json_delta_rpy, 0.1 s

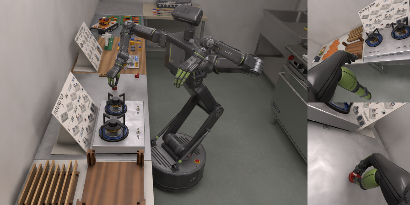R 440 -235 42, 0 0 -100, 94 34 0, 6, tips 15 35 124, 24 56 126, 6 58 125, -9 40 59, -21 39 54. L 332 374 353, 0 0 -100, -100 0 0, 96, tips 15 12 123, 21 -106 124, 4 -106 125, -13 -107 122, -28 -104 102. Base. Camera 1195 1351 1060, -48 -69 -55, -84 54 5

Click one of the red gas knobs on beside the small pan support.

{"right": {"position": {"x": 0.2, "y": 13.3, "z": 4.0}, "rotation": {"roll": 0.0, "pitch": -0.1, "yaw": -1.7}, "grip": 0.00}}
